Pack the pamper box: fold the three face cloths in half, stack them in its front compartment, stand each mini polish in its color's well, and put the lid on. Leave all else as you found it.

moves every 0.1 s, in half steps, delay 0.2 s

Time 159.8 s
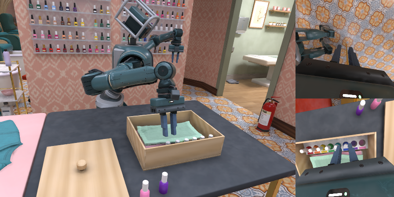C521 R524588396513595472409500459022e450559437 L557569628500600500600500499023e517536689

R497490473500502500510
R493482444
R488484427500502500500
R487492423
R485498419499504501500e529498487
R487506417e535500487
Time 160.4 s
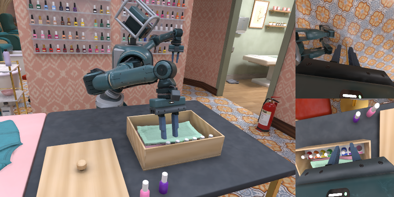C521 R522586387512595472408500460032e453557435 L557569628500600500600500499023e517536689

R488512419497504500500e535500487
R489518426
R491526443
R493532460500502500500
R496526474
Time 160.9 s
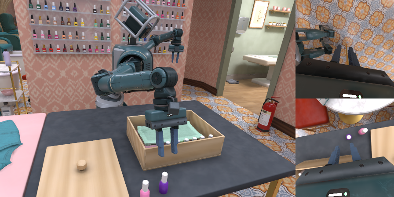C521 R519588366512595472407500462032e461557432 L557569628500600500600500499023e517536689

R498518483
R498508491
R499504496
hold
hold
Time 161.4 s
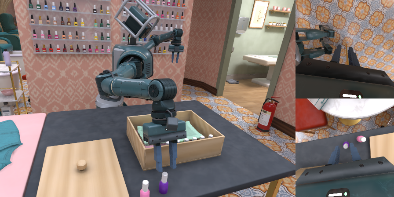C521 R518593359511595472407500463032e465556431 L557569628500600500600500499023e517536689

hold
R500516500
R500532497
R500534497
R499528499
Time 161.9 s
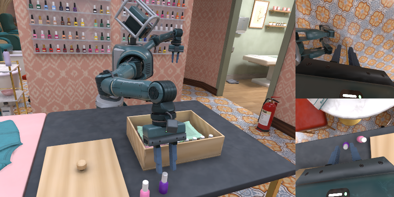C521 R518596359511595472407500463032e465557431 L557569629500600500600500499023e517536689

R499524501
R499522501
R500514500
hold
hold
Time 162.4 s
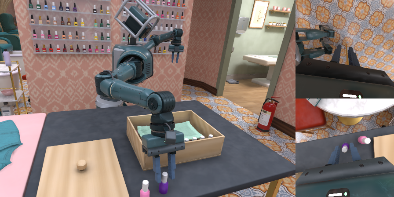C521 R518603359511595472407500463032e463557432 L557569628500600500600500499023e517536689

hold
R500498500500500500496
hold
R500500500500500500496
R500500500500500500496
R500500500500500500496
R500500500500500500496
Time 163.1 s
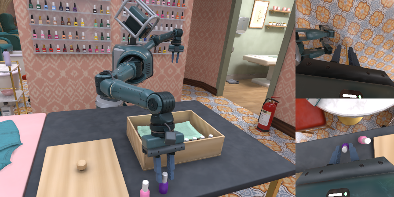C521 R518603359511595472407500463027e463557432 L557569628500600500600500499023e517536689

R500500500500500500496
R500500500500500500496
R500500500500500500496
R500500500500500500496
hold
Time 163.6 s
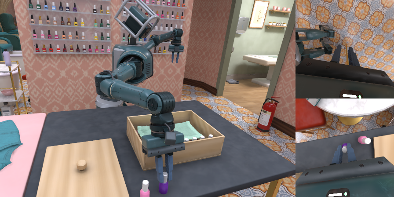C521 R518603359512595472407500463016e463557432 L557569628500600500600500499023e517536689

R500500500500500500496
hold
R500500500500500500505
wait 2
R500468500
R501436501e509500498
R501422504e514500498
R500428506
R498436513
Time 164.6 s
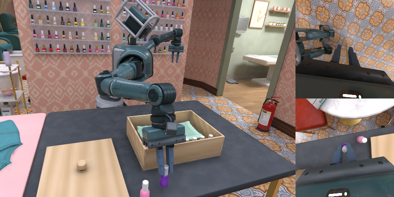C521 R518594359512595472407500463015e464557432 L557569629500600500600500499023e517536689

R499446523
R497462538
R495474554
R495486569
R495492578e451510515
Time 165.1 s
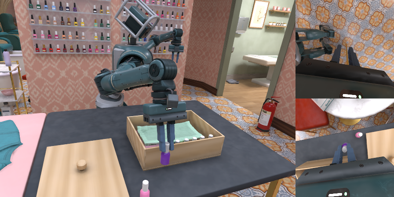C521 R517580365511595471407500463015e464556432 L557569628500600500600500499023e517536689

R495496580500498500500e454512515
R493498579e458514519
R494506573e462514518
R496516561503498500500e464500517
R498534545e465490518
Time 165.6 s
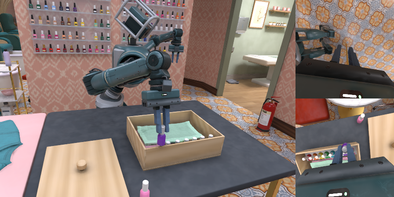C521 R515578385511595470407499462015e452558436 L557569628500600500600500499023e517536689

R499548528e471492518
R499550514e480504513
R500544503
R500532500
R500522500
